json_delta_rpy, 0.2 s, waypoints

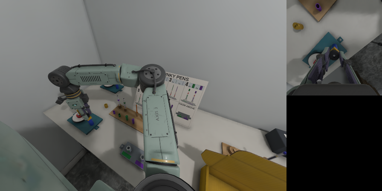R 381 495 908, 0 0 -100, -72 -69 0, 28. Base. Camera 230 41 1344, 67 37 -64, 48 -88 0

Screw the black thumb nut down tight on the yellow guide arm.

{"arm": {"position": {"x": 0.0, "y": 0.0, "z": -1.0}, "rotation": {"roll": 0.2, "pitch": 0.1, "yaw": 0.0}, "grip": 0.15}, "base": {"forward": -0.1, "left": 0.0, "turn_left": 0.0}}
